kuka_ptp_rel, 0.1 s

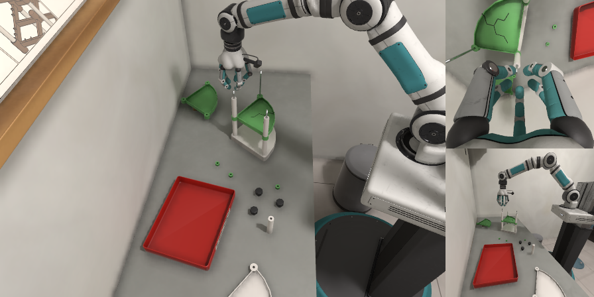R joints 6 40 75 0 65 -36, 698 -63 326, -1 0 -100, 87 50 0, 33, tips 0 -25 146, 23 -8 146, 14 19 147, -14 19 147, -22 -8 146. Torso joints 706. Base. Camera 233 787 1110, 34 -54 -77, -88 -48 -5

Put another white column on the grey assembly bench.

PTP_REL {A1 0.11, A2 0.34, A3 -0.53, A4 0.00, A5 0.19, A6 -0.11}
GRIP(33.4)
